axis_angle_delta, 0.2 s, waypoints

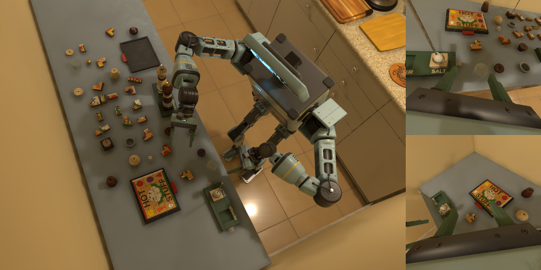R 640 -59 267, 55 54 -64, 71 -70 2, 73. L 480 113 116, 67 -38 -64, -49 -87 0, 70. Base. Camera 1020 359 1514, -35 -28 -90, -77 62 10

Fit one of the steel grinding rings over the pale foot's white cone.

right position: 0.0 0.0 0.0
left position: -1.5 -6.2 -0.3; rotation: 0.00 0.00 -1.00 8.2
base: 0.0 0.0 0.0
